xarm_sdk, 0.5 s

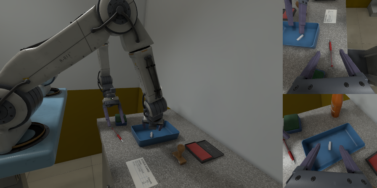R 751 -87 938, 34 54 -77, 85 -53 0, 66. L 595 18 933, 10 -64 -76, -99 -17 1, 66. Camera 432 -581 1303, 42 85 -31, 91 -41 8
right.set_servo_cartesian([750.8, -86.9, 938.1, 179.8, -40.0, 58.2])
right.set_gripper_position(696)
left.set_servo_cartesian([595.0, 17.6, 932.9, 179.5, -40.1, -80.0])
left.set_gripper_position(706)

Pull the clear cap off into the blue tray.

right.set_servo_cartesian([734.8, -112.3, 1009.7, 180.3, -39.9, 57.9])
right.set_gripper_position(845)
left.set_servo_cartesian([589.6, 45.8, 1004.1, 179.6, -39.6, -80.1])
left.set_gripper_position(850)
